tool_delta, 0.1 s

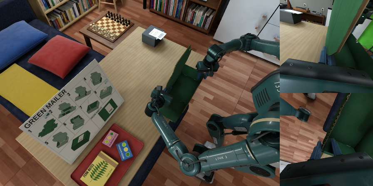R 376 839 642, -2 100 0, -100 -2 -7, 31. L 171 832 561, 53 26 81, 83 3 -55, 3. Base. Camera 1704, 0 85 53, 100 0 0

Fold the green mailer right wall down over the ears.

R498498501502500502493 L497501500499501500498 B500500500
